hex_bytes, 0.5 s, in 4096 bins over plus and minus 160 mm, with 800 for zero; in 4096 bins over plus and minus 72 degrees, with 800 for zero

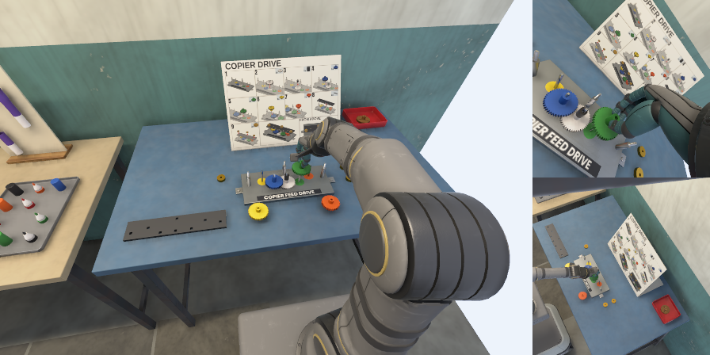R 108 473 512, -2 100 7, -15 -7 99, 7, tips 14 28 104, 20 48 105, 5 45 105. Base. Head -9 47. Camera 573, 0 73 69, 100 0 0

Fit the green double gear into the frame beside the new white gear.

8057EE894800800800FFF7FD80F804800800800800800800800800800800800
